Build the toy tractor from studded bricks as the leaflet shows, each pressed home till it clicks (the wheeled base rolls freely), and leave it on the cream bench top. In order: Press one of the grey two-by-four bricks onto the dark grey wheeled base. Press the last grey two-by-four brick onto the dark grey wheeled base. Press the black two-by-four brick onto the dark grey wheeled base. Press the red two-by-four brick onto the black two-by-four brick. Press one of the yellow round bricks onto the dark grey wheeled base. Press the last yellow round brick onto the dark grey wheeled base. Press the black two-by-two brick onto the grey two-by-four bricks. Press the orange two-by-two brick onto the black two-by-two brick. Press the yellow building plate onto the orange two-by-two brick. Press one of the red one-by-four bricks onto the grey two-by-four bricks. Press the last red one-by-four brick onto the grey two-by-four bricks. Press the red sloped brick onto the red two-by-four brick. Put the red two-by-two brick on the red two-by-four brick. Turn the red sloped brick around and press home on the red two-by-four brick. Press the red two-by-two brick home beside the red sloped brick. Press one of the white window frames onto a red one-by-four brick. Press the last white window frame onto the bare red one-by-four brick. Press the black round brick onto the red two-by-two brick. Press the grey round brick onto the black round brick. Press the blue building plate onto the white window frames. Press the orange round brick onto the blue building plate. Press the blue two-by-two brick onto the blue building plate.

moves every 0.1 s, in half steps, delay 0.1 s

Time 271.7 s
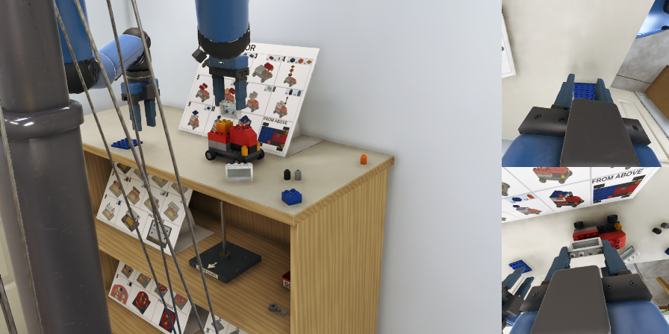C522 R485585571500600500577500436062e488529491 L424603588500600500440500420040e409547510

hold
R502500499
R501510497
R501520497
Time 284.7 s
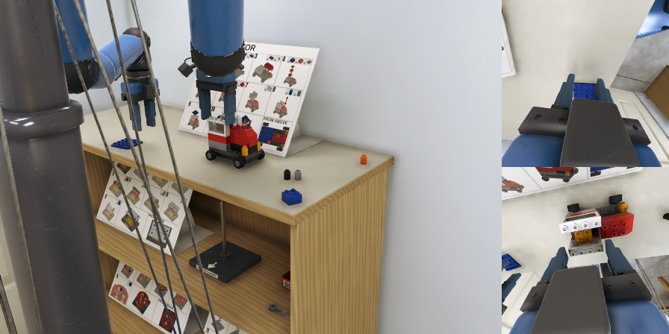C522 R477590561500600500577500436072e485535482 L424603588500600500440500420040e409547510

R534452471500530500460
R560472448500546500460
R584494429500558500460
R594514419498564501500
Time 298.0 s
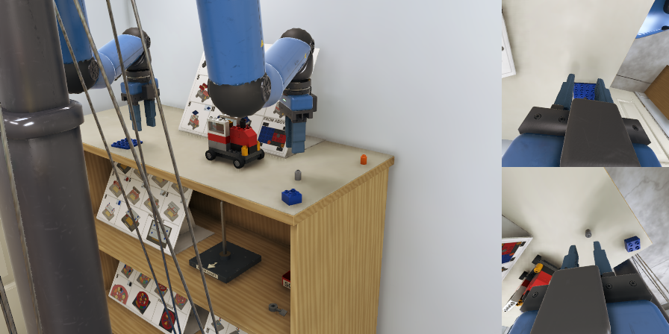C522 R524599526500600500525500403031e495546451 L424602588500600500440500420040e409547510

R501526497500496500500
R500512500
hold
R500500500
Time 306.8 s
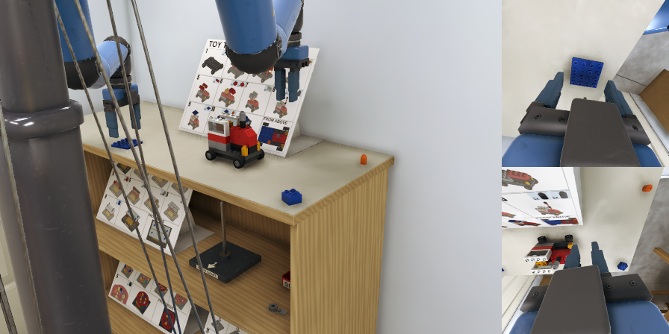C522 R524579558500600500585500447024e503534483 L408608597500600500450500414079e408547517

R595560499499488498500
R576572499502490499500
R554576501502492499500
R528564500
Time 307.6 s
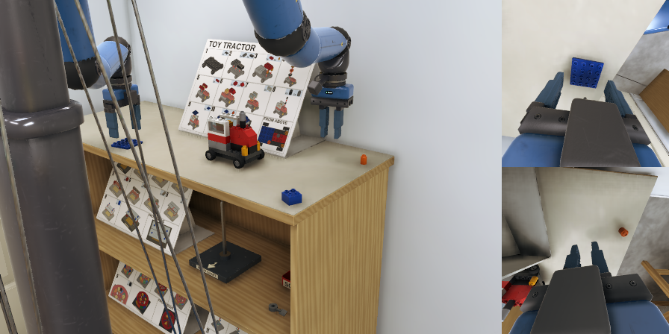C522 R549603558500600500590500456024e514527488 L408608597500600500449500414079e408547517

hold
L502500499
L502508499
L499516498
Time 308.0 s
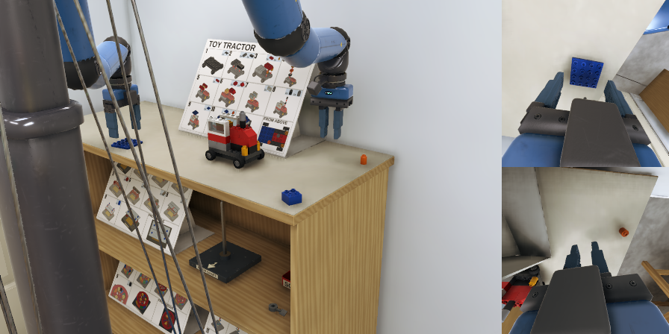C522 R549603558500600500590500456024e514527488 L408608597500600500450500414079e408547517

L499524498
L500530500
L500528500
L500522500500498500460
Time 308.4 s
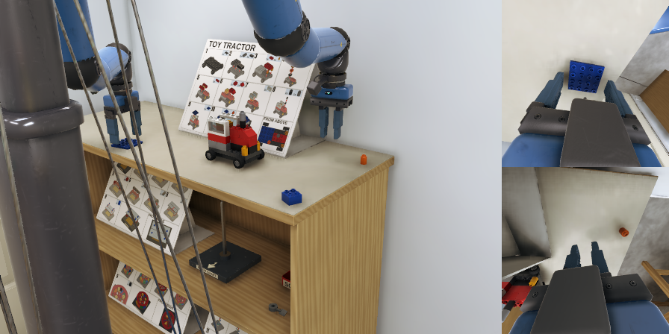C522 R549603558500600500590500456024e514528488 L408614597500600500450500414079e408547517

L500512500500498500460
L500506500500500500460
hold
L500500500502500499460
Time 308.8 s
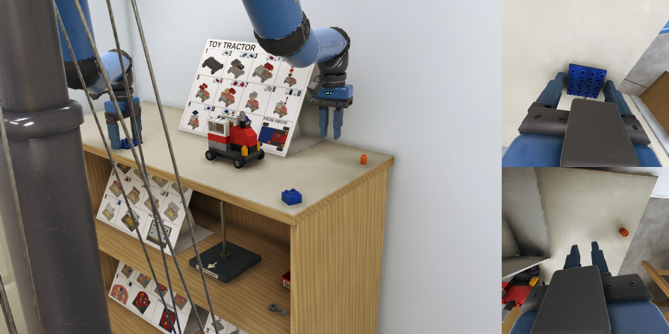C522 R549603558500600500590500456024e514528488 L408617597500600500450500413069e408547518

L500498500502500499490
L500500500500500500490
L500500500500500500490
hold
hold
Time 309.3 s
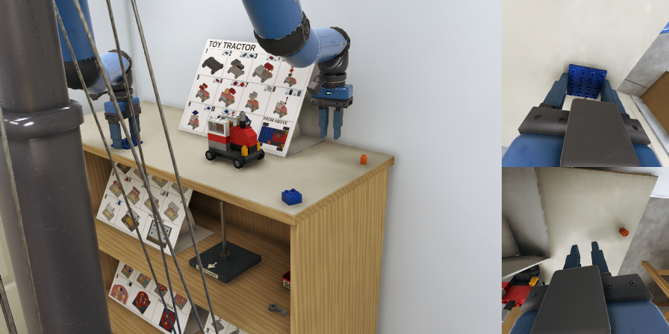C522 R549603558500600500590500456024e514528488 L408617597500600500450500413062e408547518

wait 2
L499478498
L502456499
L511444496498502501500
L526444489
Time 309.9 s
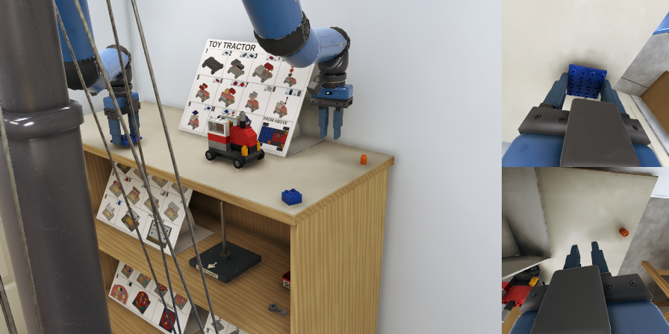C522 R549603558500600500590500456024e514528488 L408612597500600501450501413062e408547517

L559452474500504500500
L591460462500506500500
L608464455500508500500
L612466454499508498500
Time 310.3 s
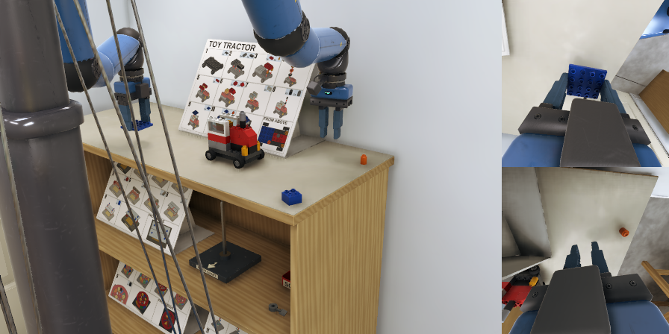C522 R548603558500600500590500456024e514528488 L420602592499600500447500415062e409547512

L614466453499506498500
L616464452499506498500
L616462452499506498500
L613460452499508498500
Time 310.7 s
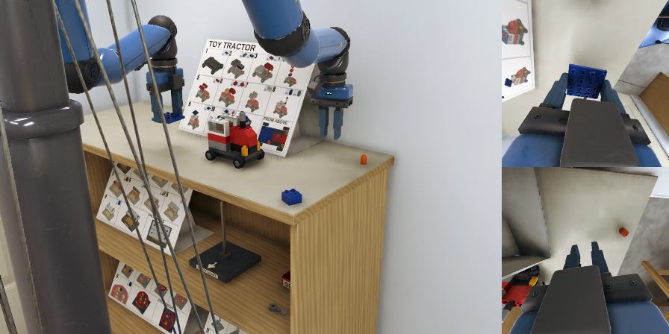C522 R549603558500600500590500456024e514528488 L445594581499600501443500418062e410547511

L613460452499508498500
L610458454499506498500
L595464460499506498500
L577474469499506498500
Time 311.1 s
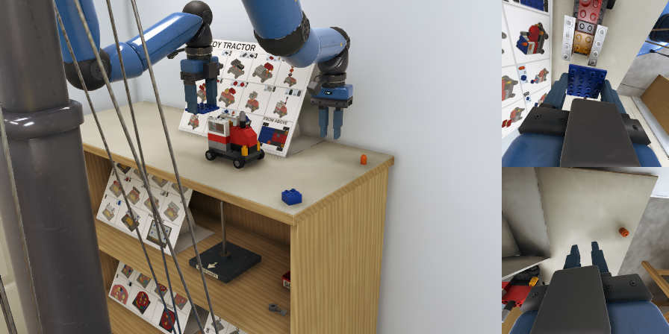C522 R549603558500600500590500456024e514528488 L470585571499600501439500421062e416547515

L547498481499504498500
L520522490
L505526497
L502518499
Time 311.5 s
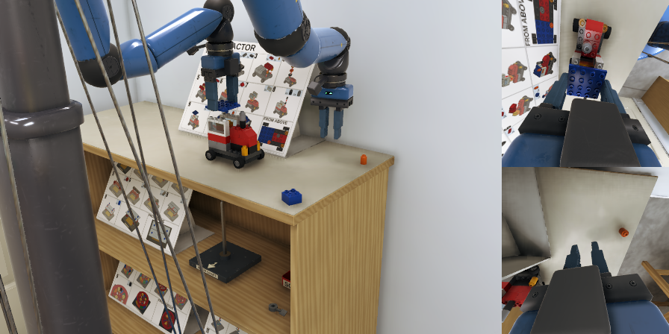C522 R549603558500600500590500456024e514528488 L481583566500600500436500423062e420546517

L500508500500502500500
hold
hold
L502506499
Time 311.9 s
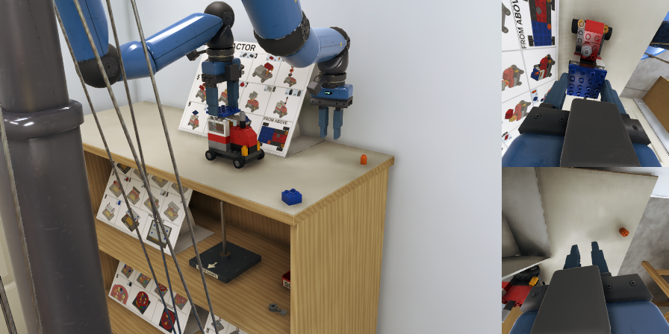C522 R549603558500600500590500456024e514528488 L481587566500600500436500423062e420546517

L502512499
L499510498
L499506498
L500504500
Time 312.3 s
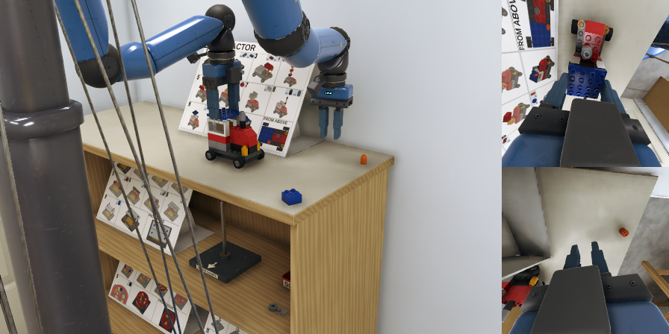C522 R549603558500600500590500456024e514528488 L481589566500600500436500423062e420546517

L500502500
L500502500
L500504500
hold
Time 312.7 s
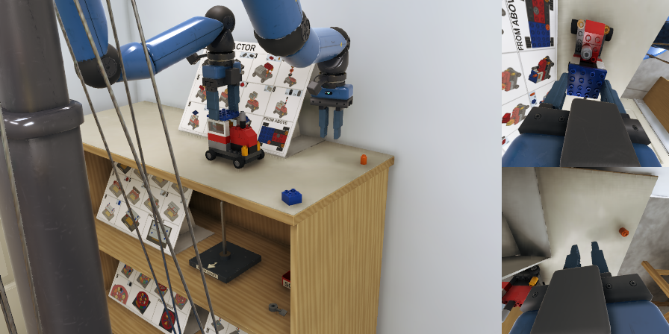C522 R549603558500600500590500456024e514528488 L481589566500600500436500424062e420546517

L500508500
L500518500
L498528501
L498534501
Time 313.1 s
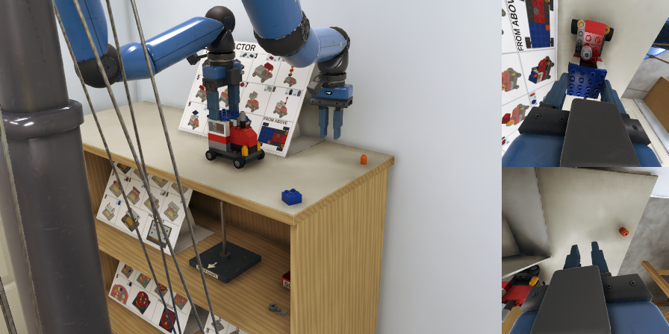C522 R548602558500600500590500456024e514527488 L481590566500600500436500424062e420546517

L498536501
L498538501
L497534502
L497520502
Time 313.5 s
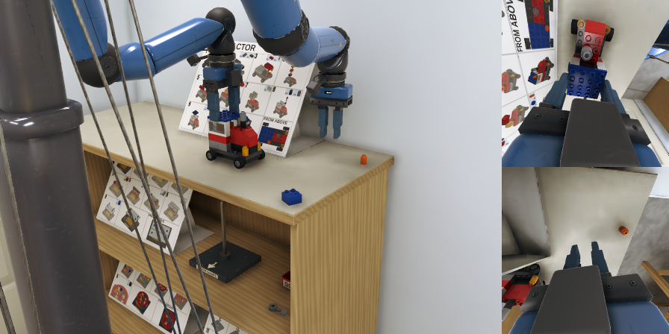C522 R548602557500600500590500456024e514527488 L482590566500600500436500424062e420546517

L497506502
L498502501
hold
L499502498
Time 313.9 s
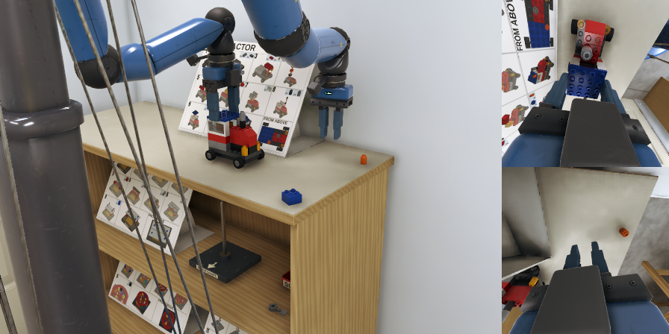C522 R549603558500600500590500456024e514528488 L481590566500600500436500424062e420546517

hold
hold
hold
hold
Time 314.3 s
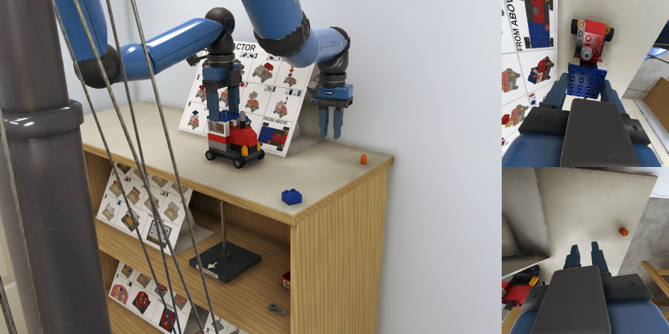C522 R549602558500600500590500456024e514528488 L481590566500600500436501424062e420546517

L499502498500500500510
hold
hold
hold
